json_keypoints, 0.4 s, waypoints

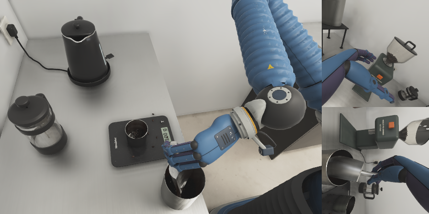R 628 -222 209, 53 -41 -74, 76 62 21, 3, tips 15 36 145, 22 59 143, 6 48 142, -11 51 139. L 639 87 412, 59 -75 -30, -75 -65 14, 116, tips 15 27 139, 23 -111 142, 6 -111 142, -11 -112 137. Camera 740 -33 641, -20 -58 -79, -97 22 8
{"right": {"points": [563.9, -173.5, 297.6, 619.2, -229.3, 206.2, 636.3, -215.4, 210.9], "thumb": [15.2, 35.8, 145.0], "index": [22.3, 59.1, 142.6], "middle": [5.7, 47.6, 142.5], "ring": [-10.5, 50.6, 138.8]}, "left": {"points": [567.9, 176.8, 447.7, 588.4, 42.9, 421.6, 689.9, 131.5, 401.8], "thumb": [15.1, 26.8, 138.8], "index": [23.1, -110.9, 142.2], "middle": [6.0, -110.8, 142.1], "ring": [-10.5, -111.5, 137.5]}}

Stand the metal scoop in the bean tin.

{"right": {"points": [547.9, -158.9, 267.3, 609.7, -219.3, 183.5, 625.0, -206.4, 187.9], "thumb": [16.0, 54.5, 141.3], "index": [19.8, 39.7, 133.5], "middle": [5.2, 43.6, 140.3], "ring": [-10.2, 46.7, 137.4]}, "left": {"points": [568.2, 177.5, 447.2, 588.7, 43.5, 421.3, 690.2, 132.1, 401.5]}}
